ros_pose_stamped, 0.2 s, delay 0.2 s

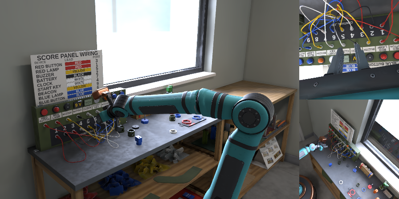R 631 159 1031, 85 5 -52, -13 98 -12, 25. Camera -524 739 1508, 76 -58 -28, -61 -80 1
pose: {position: {x: 0.6311, y: 0.1591, z: 1.0312}, orientation: {x: -0.088, y: 0.867, z: -0.019, w: 0.490}}
gripper: {position: 0.0254}

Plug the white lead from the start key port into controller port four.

pose: {position: {x: 0.6035, y: 0.1596, z: 1.0599}, orientation: {x: -0.066, y: 0.885, z: 0.035, w: 0.460}}
